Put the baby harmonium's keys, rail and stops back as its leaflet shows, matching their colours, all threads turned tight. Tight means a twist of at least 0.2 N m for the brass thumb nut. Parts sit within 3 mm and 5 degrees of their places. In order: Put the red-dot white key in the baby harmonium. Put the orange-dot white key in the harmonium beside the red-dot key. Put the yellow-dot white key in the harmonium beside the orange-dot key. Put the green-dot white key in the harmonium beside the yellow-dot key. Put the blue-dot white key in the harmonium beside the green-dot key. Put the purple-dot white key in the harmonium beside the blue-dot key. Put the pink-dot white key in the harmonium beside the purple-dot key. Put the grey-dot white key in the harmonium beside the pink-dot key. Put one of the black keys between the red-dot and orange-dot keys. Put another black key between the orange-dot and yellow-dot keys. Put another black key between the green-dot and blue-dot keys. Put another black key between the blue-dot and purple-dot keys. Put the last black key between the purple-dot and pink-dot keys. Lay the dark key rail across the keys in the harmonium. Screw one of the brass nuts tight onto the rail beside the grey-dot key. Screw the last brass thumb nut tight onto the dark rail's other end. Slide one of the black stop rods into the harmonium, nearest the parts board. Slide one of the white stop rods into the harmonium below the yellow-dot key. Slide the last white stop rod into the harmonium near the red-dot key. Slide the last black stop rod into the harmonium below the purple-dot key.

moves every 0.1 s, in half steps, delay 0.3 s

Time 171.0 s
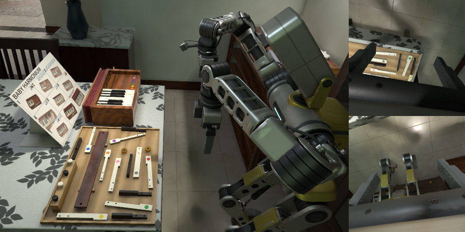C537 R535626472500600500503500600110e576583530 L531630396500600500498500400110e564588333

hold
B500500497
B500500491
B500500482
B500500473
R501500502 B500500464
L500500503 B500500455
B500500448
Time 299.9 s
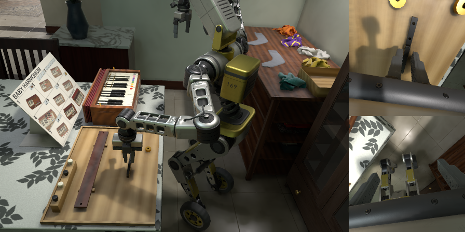C537 R518626609500600500557500582110e585581635 L465696431500600500600500501017e534631411

L500524500
L500522500
L500514500
L500508500
L500502500500500500483
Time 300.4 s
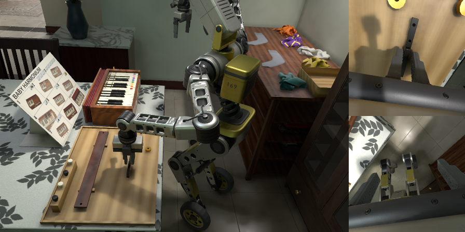C537 R518626609500600500557500582110e585581635 L465700431500600500600500501017e533631411

hold
hold
hold
L500496500
L500470503
L499442508499498498500e502492499
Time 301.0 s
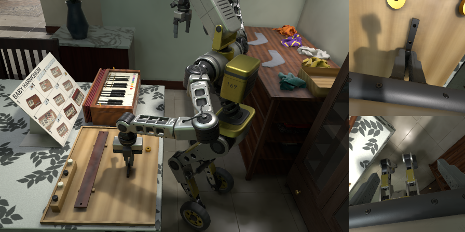C537 R518626609500600500557500582110e585581635 L465701431500600500600500501009e533631411

L494422529499494498500e487496499
L487416554500488500500e470494500
L482420577500478500500e450492499
L479430597500470500500e422496505
L476438606500464500500e407496511
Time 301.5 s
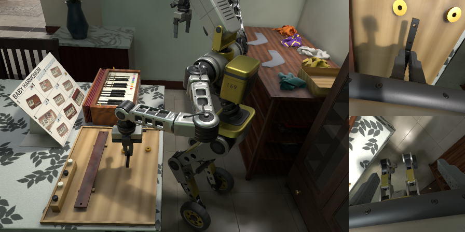C537 R518626609500600500557500582110e585582635 L463685438500600500600500506009e530629410

L474446610500460500500e394496520
L473452613500460500500
L475458615502460499500
L474462618503460500500
L474464618501460502500
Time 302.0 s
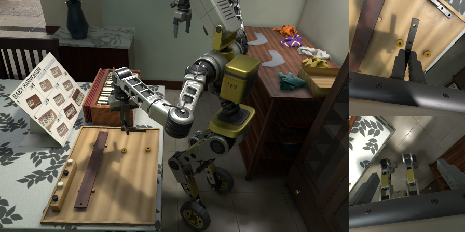C537 R518626609500600500557500582110e585582635 L457669463500600499594501535009e511628413

L474468618500460500500
L473472619500460500500
L473476619501460502500
L474478620501460502500
L472482622501460502500e440480608
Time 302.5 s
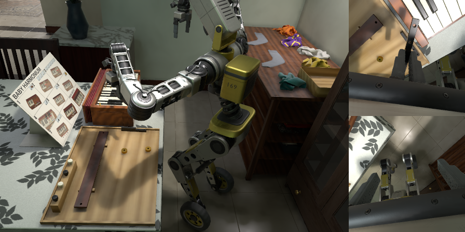C537 R518626609500600500557500582110e585582635 L450659496500600499574500568009e479625430

L472486622501460502500e452476611
L472490622501460502500
L472496622501462502500e475476612
L472504622501462502500e487472611
L471512620501460502500e496480614
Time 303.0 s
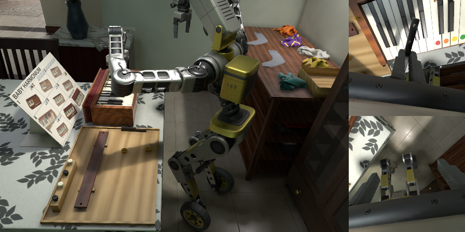C537 R518626610500600500557500582110e585582635 L442654529500600499543501590009e459620459

L470526618501462502500
L472538612502468503500
L479552587502478503500
L483562559501486502500
L488562531
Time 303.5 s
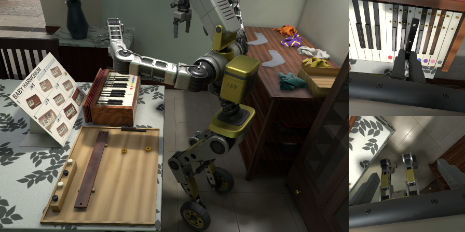C537 R518626610500600500557500582110e585582635 L434659565501600499506501600009e456616499

L493556510501498502500
L496534501
hold
L499502498
hold
